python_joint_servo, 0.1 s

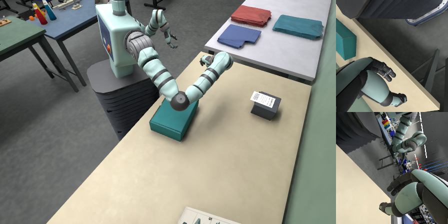R joints 12 63 8 109 145 -95 -55, 408 -306 935, 29 32 -90, -18 94 28, 27, tips 13 20 104, 18 59 105, 4 59 105. L joints 45 19 -38 135 88 -137 -19, 389 16 931, 79 -1 -62, 45 69 57, 40, tips 13 -13 105, 18 -66 105, 3 -66 105. Torso joints 216. Base. Camera -152 -948 1579, 26 55 -79, 88 -47 -4
right.servo_j([0.207, 1.101, 0.145, 1.900, 2.532, -1.664, -0.966])
right.gripper.move(0.027)
right.move_thumb(0.013, 0.020, 0.104)
right.move_index(0.018, 0.059, 0.105)
right.move_middle(0.004, 0.059, 0.105)
left.servo_j([0.793, 0.326, -0.667, 2.354, 1.540, -2.392, -0.331])
left.gripper.move(0.040)
left.move_thumb(0.013, -0.013, 0.105)
left.move_index(0.018, -0.066, 0.105)
left.move_middle(0.003, -0.066, 0.105)
torso.move(0.216)
base.move(0.000, 0.000, 0.000)

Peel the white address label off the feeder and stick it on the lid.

right.servo_j([0.211, 1.076, 0.146, 1.800, 2.553, -1.667, -0.989])
right.move_thumb(0.013, 0.019, 0.104)
left.servo_j([0.794, 0.325, -0.668, 2.352, 1.540, -2.392, -0.331])
left.move_middle(0.003, -0.065, 0.105)
